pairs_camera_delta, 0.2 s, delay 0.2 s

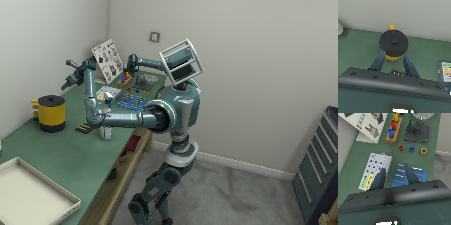R -301 -291 2123, -27 32 91, 96 2 28, 50. L -578 -147 1601, -74 47 48, 30 -40 87, 50. Base. Camera 988, 15 -88 -46

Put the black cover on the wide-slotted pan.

R: position x=+0 y=+0 z=+0 | L: position x=+57 y=+1 z=-19 rotation rx=+0.0 ry=+0.1 rz=-0.3
